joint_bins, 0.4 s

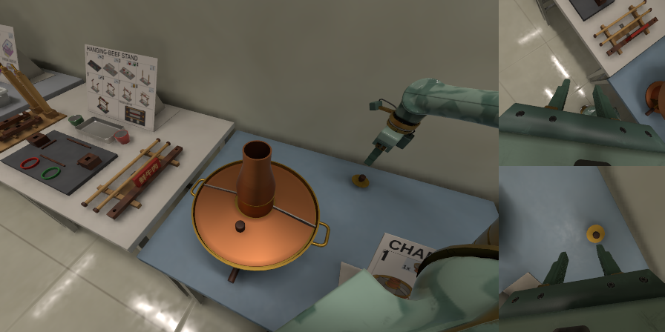R joints 87 93 -98 88 117 -78 0, 370 -599 169, 11 4 -99, 27 -96 -1, 54. L joints 55 78 -36 130 105 -99 67, 446 337 324, 46 -9 -88, -18 -98 0, 44. Torso joints 331. Base. Head -28 47. Camera 139 -38 626, 60 -32 -73, -47 -88 0

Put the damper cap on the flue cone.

119 114 124 91 136 130 125 125 128 128 128 128 128 128 128 102 128 128 128 128 128 128
